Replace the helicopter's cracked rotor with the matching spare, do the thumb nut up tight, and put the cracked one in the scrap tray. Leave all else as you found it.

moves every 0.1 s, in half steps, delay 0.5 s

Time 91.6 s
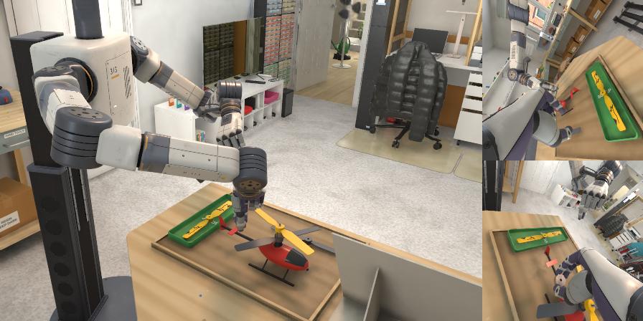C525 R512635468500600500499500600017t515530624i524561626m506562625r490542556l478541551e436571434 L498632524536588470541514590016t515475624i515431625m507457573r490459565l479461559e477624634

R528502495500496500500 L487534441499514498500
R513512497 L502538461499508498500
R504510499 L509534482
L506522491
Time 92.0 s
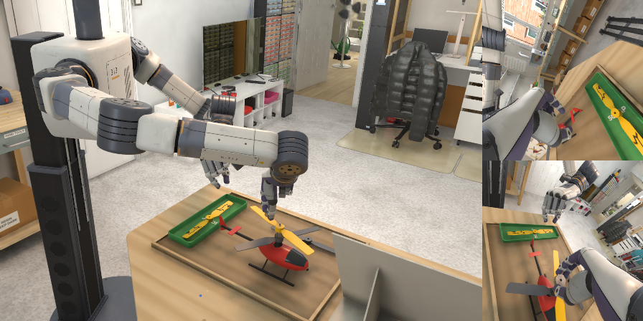C525 R527629466500600500493500600017t515530624i524561626m506562625r490542556l478542551e452571446 L490638504535587465556511582016t515475624i515431625m507457573r490459565l479461559e478625616

L503510497
hold
hold
hold
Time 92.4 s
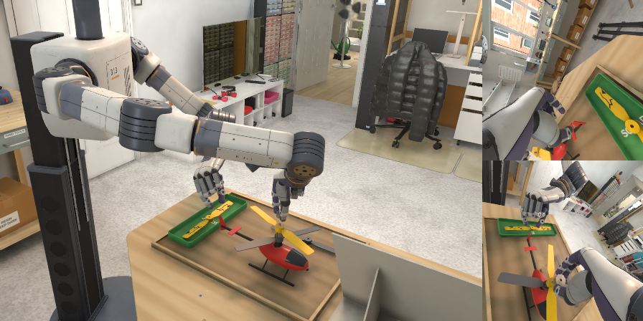C525 R530630465500600500491500600017t515530624i524561626m506562625r490542556l478542551e457573451 L490645496534587463561510579016t515475624i515431625m507457573r490459565l479461559e477626608

hold
R498510501 L510514494500502500500t500496500i500504500
R495518503 L517528490
R496520501 L516534488501502502500
R498516499 L513532489
R500512500 L511526490t500494499i501506499m500500499r500500499l500500499
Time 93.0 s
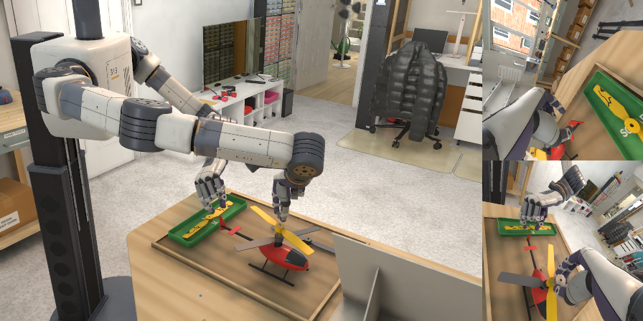C525 R530630465500600500491500600017t515530624i524561626m506562625r490542556l478542551e457573451 L490646496534586463560510579016t515475624i515431625m507457573r490459565l479461559e477626608

R499508502 L506518491t499499500i500501500m500500501r500500501l500500501
L503510495t500496499i501505499m500500499r500500499l500500499
Lt500501500i500499500m499500501r500500501l500500501
Lt500502501i500499501
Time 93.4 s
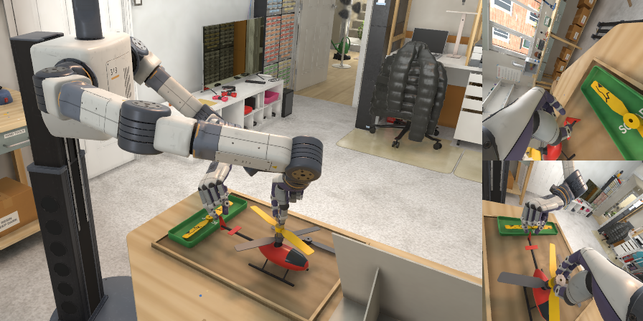C525 R529634466500600500491500600017t515530624i524561626m506562625r490542556l478542551e456574451 L494652493532587463562510578010t516471624i515435625m507457573r490459565l479461559e476627605

R500500500 Lt500503501i499497501
hold
Lt500501500
hold
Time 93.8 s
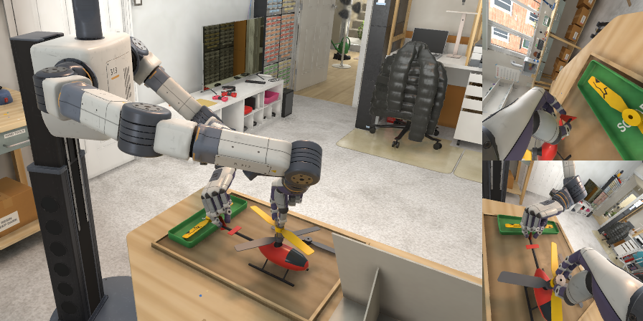C525 R529635466500600500491500600017t515530624i524561626m506562625r490542556l478542551e456575451 L495655492532587463562510578005t515468623i516438624m506457573r490459565l478461559e475627604

hold
R500502500t501513497i498491497r500501500 Lt500495500i500505500
hold
R500502500 Li501505500
R500502500500502500500e498490499 Lt500496500i501506500
R500502500500516500500e489490485 Lt500496500
R500502500500534500500t502512497i499492498m500495499 Lt500496500i500505500
R501502498500566500500 Lt500496500i501506500
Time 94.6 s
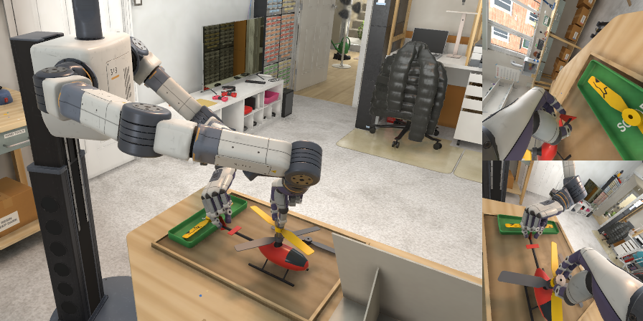C525 R529636466500600500491500600017t514530624i524561626m506562625r490543556l478542551e456575451 L495655492533587463562510578004t515467624i515439626m506457574r490459566l478461560e475627604

R501502498500596500500e417472429 Lt500496500
R499502498501602498500m500495498 L500500500t499496500i500502500
R498502499501594498500i498492497 Lt500499499i500503499
R500502500501582498500 Lt501495498i501508497m500500499r500500499l501500499
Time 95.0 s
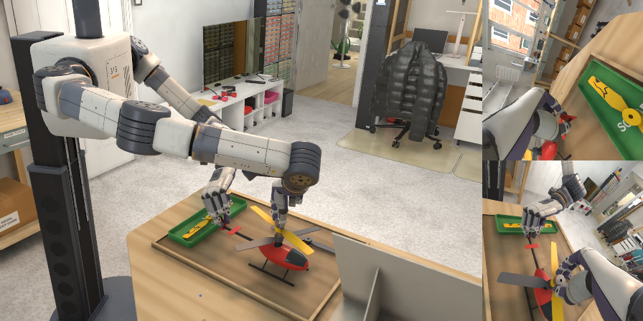C525 R529636466500600500504500600017t514529625i524561626m506562625r490543556l478542551e453573447 L494655492532587463562510578000t515463624i516444626m506457574r490459566l478461560e475627604

R502502501500566500500e477452492 Lt501491496i502513495m501500497r500500497l501500497
R500502500500556500500 Lt501488496
R500502500500552500500 Lm500500497r500500497
R500502500500552500500 Lm500500497r500500497l501500497
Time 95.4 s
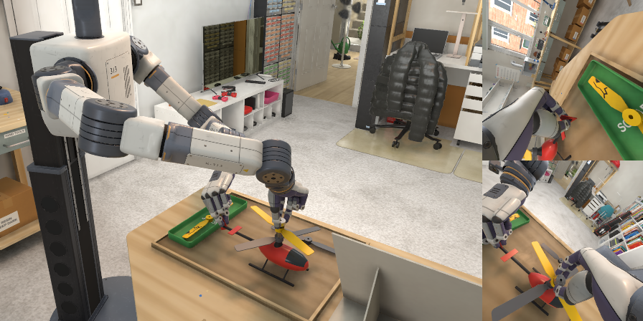C525 R529636466500600500561500579017t514530624i524561626m506562626r490543556l478542551e437567435 L494655492533587463562510578000t515461625i516446626m506457574r490459566l478461560e475627604

R500502500500552500500e507462514 Lm500500497
R499502502500552500500e505492505 Lm500500497r500500497
R500502500500552500500t504512497e501516496 Lm500500497r500500497l500500498
R500502500500554500500e505532495
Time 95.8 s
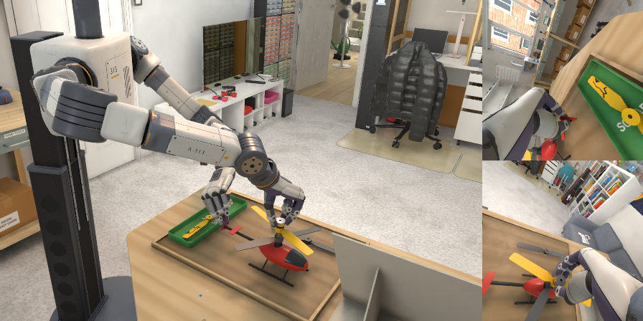C525 R529636466500600500593500537017t514529625i524560626m506562625r490543556l478542551e434557434 L495655492533587463562510578000t515460624i517448625m507457571r490459563l479461557e475627604

R500502500500570500500e516532502 Lm500500497r500499497l500500498
R502502501500590500500
R502502501500602500500
R502502501499610502500e574498559 Lt501489496m500499498r499499499l500499499
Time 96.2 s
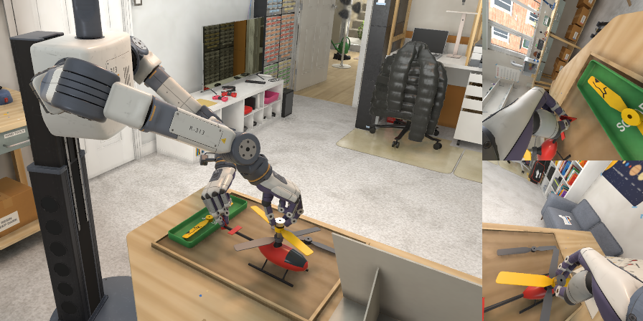C525 R529636466501600500600499500017t513530624i524560626m506563626r490543556l478542551e435553436 L495655492532587463562510578000t515460624i517448625m506457567r490460560l479461554e475627604

R502502501499614502500
R502502501499614502500e576510574
R500502500499614502500 Lm500499499r500498499l500499499
R500502500499614502500
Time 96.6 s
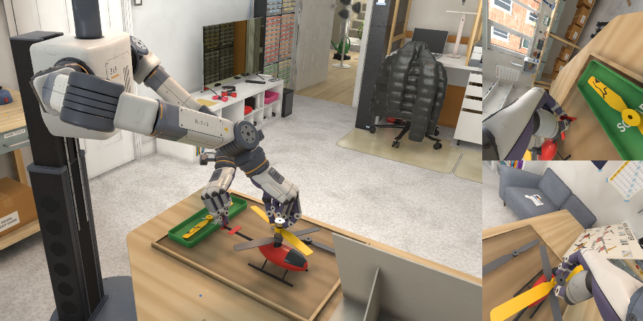C525 R529636466501600500581499442017t514530625i524561626m506562625r490543556l478542551e442557439 L494655492533587463562510578000t515460624i517448625m506457564r490459557l479461552e475627604

R500502500499614502500e557536575
R499502502500614500500
R499502502502608501500t505513497i499493498
R498502501502602501500
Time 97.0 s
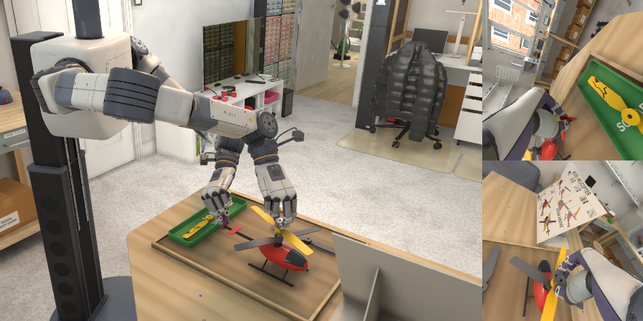C525 R529636466501600499510499401017t514529625i524561626m506562625r490543556l478542551e458559454 L495655492533587463562510578000t515460624i517448625m506455563r490458556l478460552e475627604

R498502501502586501500
R499502504501548502500
hold
R498502501
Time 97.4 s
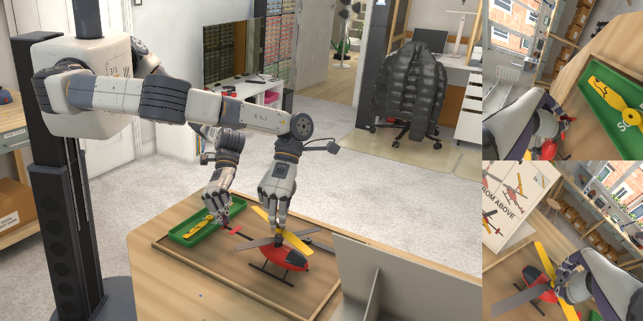C525 R529636466501600498442499419017t514529625i524560626m506562625r490543556l478542551e468568469 L495655492533587463562510578000t515460624i517448625m506455562r490457556l478459551e475627604

hold
hold
R500502500502498501500t501508498i498494498m500497499
R500502500502496501500t500502500i500499500m500499500
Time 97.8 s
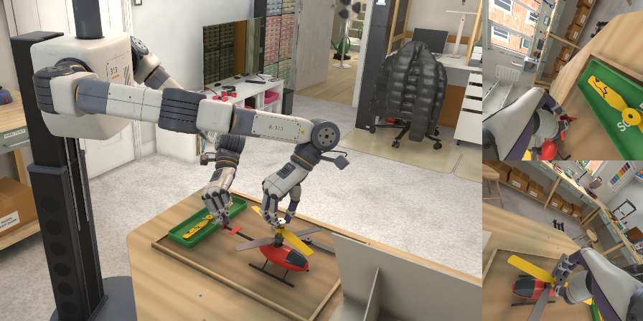C525 R529636466500600498410499456017t516530625i525561626m506562625r490543556l478542551e472574478 L495655492533587463562510578000t515460624i517448625m506455562r490457556l478459551e475627604

R500502500500490500500t500498500i500502500m500502500
R502502501500478500500t500496500i500504500m500504500e496484484
R502502501500446500500t500494500i500508500m500507500r500499501l500500501
R500500500500416500500i499508499m500506499r500498503l500499504
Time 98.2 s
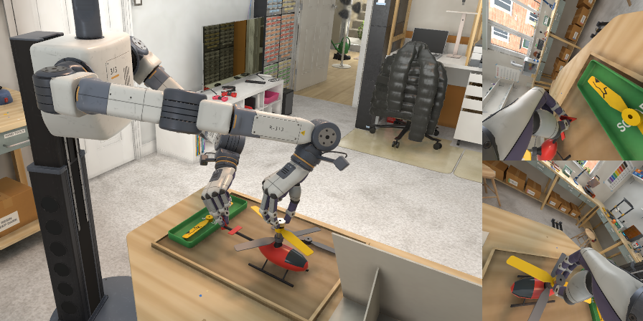C525 R529636466499600499410499455017t516530625i524561626m506562625r490543556l478542551e472574477 L495655492532587463562510578000t515460624i517448625m506455562r490457556l478459551e475627604

R498500499500398500500t500498500i499504500m500503500r500497505l500499503e462448432
R498500499500390500500t500501500r500498506l501498505
R498500501502388501500i500499500m500499500r500500504l500500503
R499500502502386501500r500500502l500500503e444466430 Lt503488496l500499500
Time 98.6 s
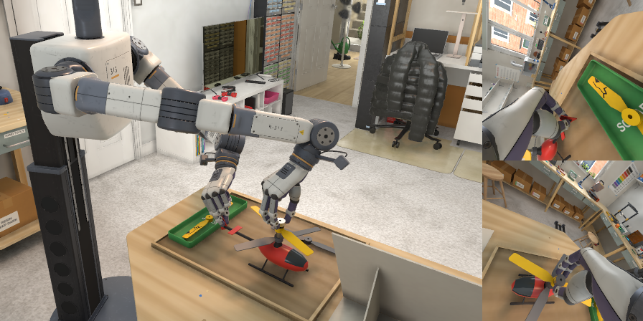C525 R529636466499600499417499444023t516527625i524565626m506565626r490543556l478542551e470570473 L495655492532587463562510578000t515460624i517448625m506455562r490457556l478459551e475627604

R500500500500388500500r500500502l500500502
R499500502500388500500i500499500r500500502
R498502501500390500500r500500502e428492434
R498502501502392501500r500500502l501500501e427508438
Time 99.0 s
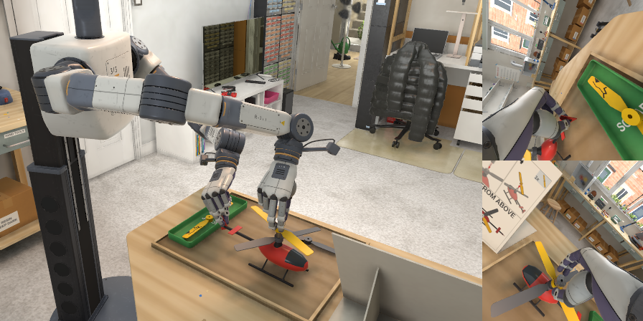C525 R529636466500600499480499402031t516524625i524570626m506570626r490540562l478540555e461561457 L495655492532587463562510578000t515460624i517448625m506455562r490457556l478459551e475627604

R500500500502400501500
R501502498500410500500
R501502498500418500500l500499501
R501502498502426501500
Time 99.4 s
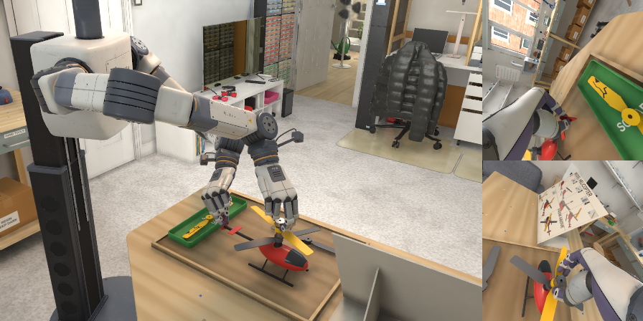C525 R529636466500600499569499428029t516525625i524569626m506569625r490540565l478540558e446557443 L495655492532587463562510578000t516460624i517448625m506455562r490456556l478458551e475627604

R502500499502434501500
R502498499502438499500
R502500501501438498500e490552489
R502502499500434500500e500574494
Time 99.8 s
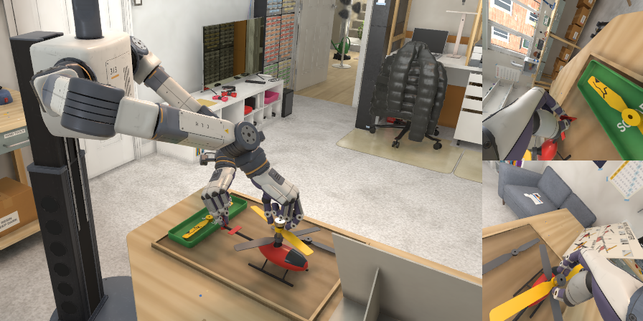C525 R529637466500600499598500482029t516525625i524568626m506569625r490540566l479540559e435560434 L494655492533587463562510578000t516460624i517448625m506455562r490456556l478458551e475627604

R499502498500432500500e509572504 Le499502502
R500500500500428500500e523570516 Lt501489496i502510496
R502500501498414499500e545568533 Le498502499
R500502500500400500500
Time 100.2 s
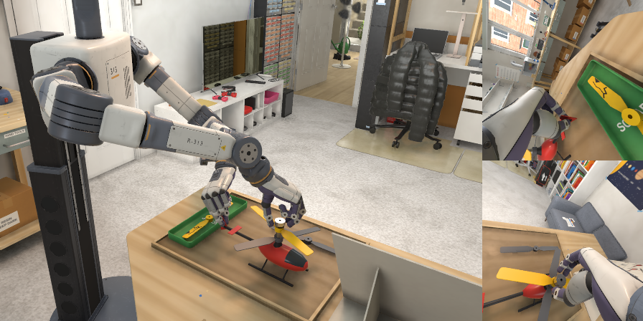C525 R529636466500600500595500531029t516525625i524568626m506569625r490540566l479539560e432566432 L495655492533587463562510578000t516460624i517448625m506455562r490456556l478458551e475627604

R502500501500392500500
R504498501500394500500
R501496502500428500500
R501494502498472499500
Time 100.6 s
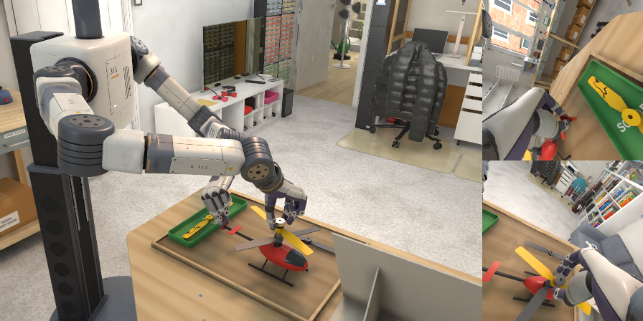C525 R529636466500600500567500574029t516525625i524568626m506569625r490540566l479539560e437581435 L495655492533587463562510578000t516460624i517448625m506455562r490456556l478458551e475627604

hold
hold
hold
hold
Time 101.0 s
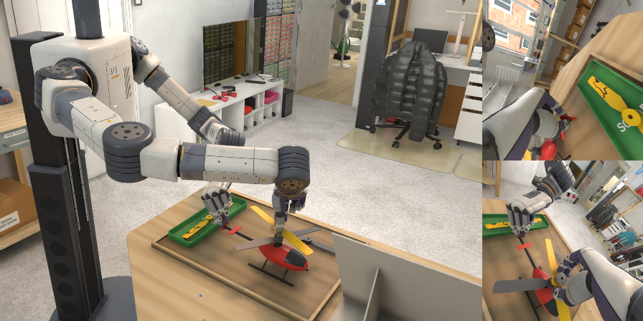C525 R529637466500600501494499600029t516525625i524568626m506569625r490540566l479539560e455584450 L495655492532587463562510578000t516460624i517448625m506455562r490456556l478458551e475627604

hold
R502500501
hold
hold
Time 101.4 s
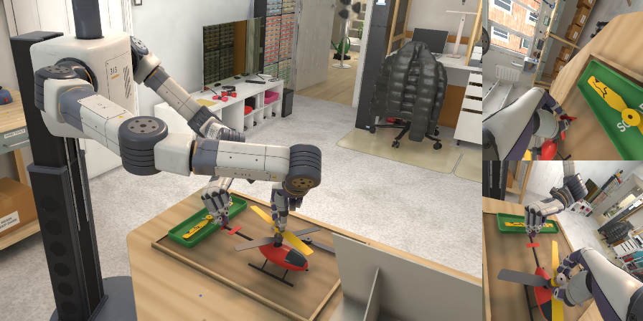C525 R529637466500600500492500600029t516525625i524568626m506569625r490540566l479539560e456584451 L494655492533587463562510578000t516460624i517448625m506455562r490456556l478458551e475627604

Rt499505499i500496500m500497500
R500500500500502500500t499507499i500494500m500495500
Ri500494500
R498500499500504500500t500502500i500494500m500495500
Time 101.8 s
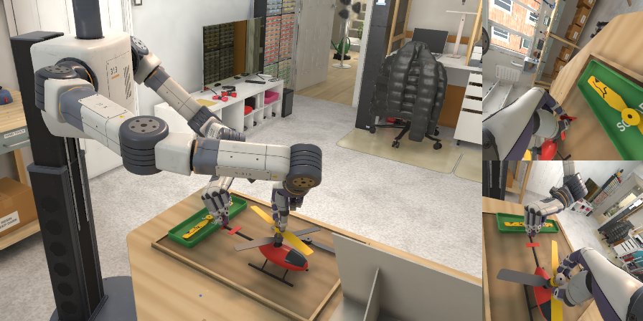C525 R529637466500600500492500600029t516525625i524568626m506569625r490540566l479539560e456584452 L495655492533587463562510578000t516460624i517448625m506455562r490456556l478458551e475627604

Rt500499500i500499499m500495500
R498500499500504500500m500495500
Rm500495500
R498500499500510500500t501504499i499497499m500499499
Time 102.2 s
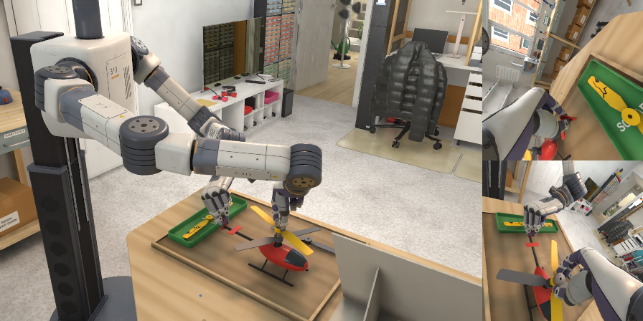C525 R530637466500600500493500600020t515529624i524564626m506564625r490540566l479539560e456584451 L495655492533587463562510578000t516460624i517448625m506455562r490456556l478458551e475627604

R499502498500548500500t501510498i499494499m500498498r500500498l500500499e451502452
R499502498500586500500t502513497i499493499m500497498r500500497l501500497
R496500499500600500500t502513497m500496498
R498500499501600498500t503513497i499492498m500495498r500500497l501501497e419484439
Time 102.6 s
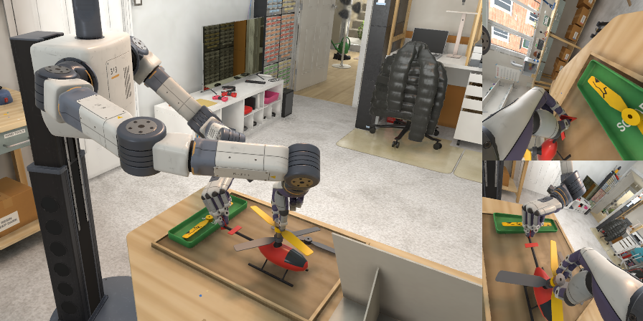C525 R529636466500600500495500600020t514527625i524564625m506560626r490540566l479539560e455584450 L495655492533587463562510578000t516460624i517448625m506455562r490456556l478458551e475627604

R499500502501594498500r500500497l501501497
R499500504502584499500
R499500504502576499500r500500497l500500498
R499502502501574498500
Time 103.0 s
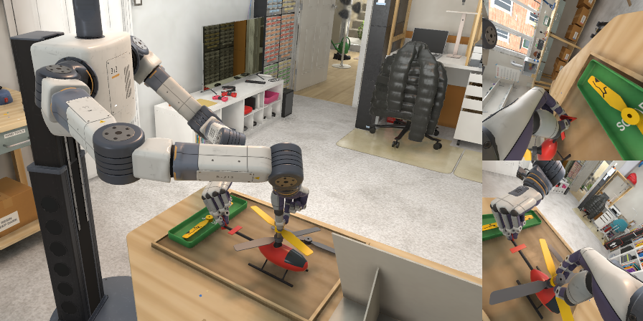C525 R529637465500600499553501585017t513530624i524563626m506561625r490540563l479539557e441584438 L494655492532587463562510578000t516460624i517448625m506455562r490456556l478458551e475627604

R499502502500574500500r500501497l500500498
R499500504500574500500
R501500504500580500500
R501502504498588499500t504512496r499501498l500501499
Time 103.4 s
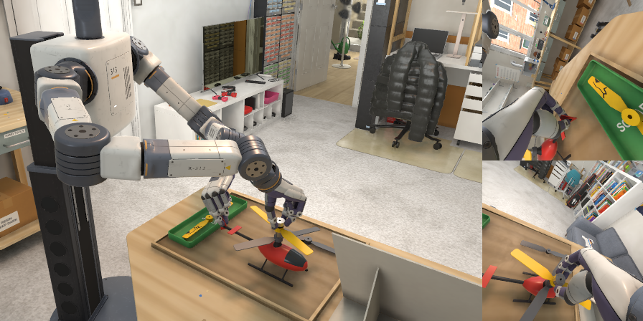C525 R529637465500600500593500538017t513530624i524563626m506560625r490540560l479540554e430579431 L494655492532587463562510578000t516460624i517448625m506455562r490456556l478458551e475627604

R501502502498598499500
R501502502498606499500
R503502503498614499500e578510556
R504500501498616499500t504513497r500502499l500501499
